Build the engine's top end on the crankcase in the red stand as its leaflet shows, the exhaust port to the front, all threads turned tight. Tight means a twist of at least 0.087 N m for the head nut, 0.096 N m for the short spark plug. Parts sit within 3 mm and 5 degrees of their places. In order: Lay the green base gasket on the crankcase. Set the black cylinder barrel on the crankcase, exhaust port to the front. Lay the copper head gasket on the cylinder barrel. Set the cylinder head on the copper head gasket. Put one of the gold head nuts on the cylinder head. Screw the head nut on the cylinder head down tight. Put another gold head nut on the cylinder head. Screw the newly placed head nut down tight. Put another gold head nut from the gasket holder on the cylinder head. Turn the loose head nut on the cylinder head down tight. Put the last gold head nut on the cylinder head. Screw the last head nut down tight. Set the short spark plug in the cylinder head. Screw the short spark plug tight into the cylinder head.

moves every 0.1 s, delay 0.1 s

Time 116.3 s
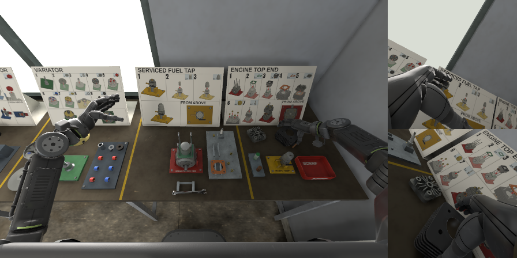C553 R614656359491599513442484580081t512482600i518596600m504597601r490597598l476594581e611582275 L436594343590522538535517408081t513510603i518411604m503411605r489410602l476412586e404615234 E500553

Rt500509504i500492504m500492504r500491504l500489507
Rt500514505i500488505m500488504r500488503l501488507
Rt500514503i500488503m500488502r500488502l501492504
Rt500499500i500498501m500490501r500489500l500495503
R499499499t500504501m500498501r500498501l500502499
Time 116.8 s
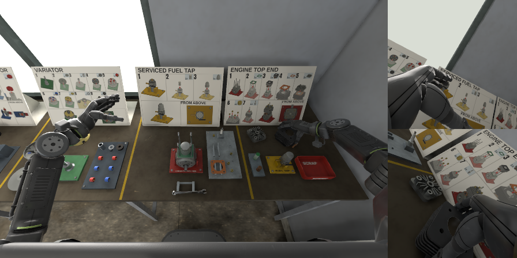C553 R614656359491599513442484580081t512491603i518588604m504587605r490586602l477582589e610582276 L436594343590522538535517408081t513510603i518411604m503411605r489410602l476412586e404615234 E500553

Rt501523503i500492502m500495501r500497501
Rt502544501i499482503m500491501r500497501
Rt502547498i499477503m500487500r500493501
Rt502546498i499474504m500481499r500491501l499501500
Rt501547498i500472504l500498501
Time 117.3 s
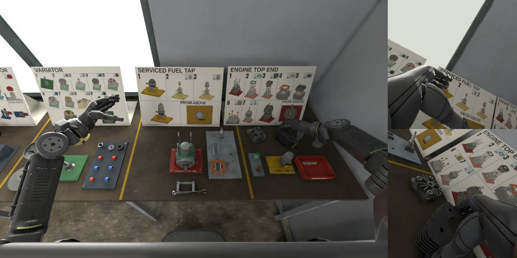C553 R614656359491599513442484580081t513494604i517588604m503586605r489587602l477582589e610582276 L436594343590522538535517408081t513510603i518411604m503411605r489410602l476412586e404615234 E500553

Ri500471504
Rl500498501
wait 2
R499494500
R499487500t499548498m501482499r501491502
R499475499
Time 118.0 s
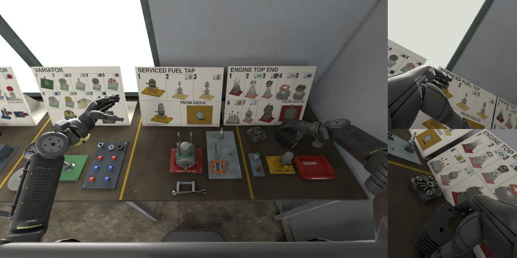C553 R614656359491599513442484580081t514493604i517589604m503586605r489586602l477580590e610582275 L436594343590522538535517408081t513510603i518411604m503411605r489410602l476412586e404615234 E500553

R499461499
R499446498r501492501
R497432496
R488427495
R478429492500501500500
